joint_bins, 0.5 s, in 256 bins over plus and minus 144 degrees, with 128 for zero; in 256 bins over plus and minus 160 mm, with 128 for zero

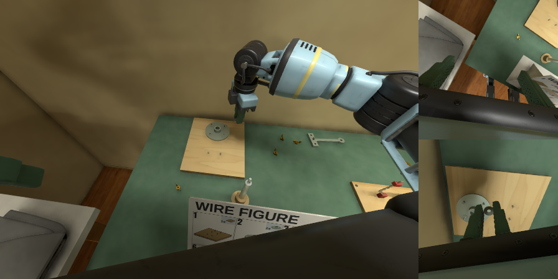R joints 113 32 -84 82 -95 92 -42, 587 -188 136, -1 1 -100, -100 -2 1, 17. L joints 136 51 -52 139 122 -114 95, 303 222 381, 25 1 -97, 0 -100 -1, 110. Torso joints 370. Base. Head -10 52. Camera 202 -13 532, 61 -11 -79, -17 -98 0

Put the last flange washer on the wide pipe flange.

124 114 126 110 125 122 110 34 128 128 128 128 128 128 128 255 128 128 128 128 128 128
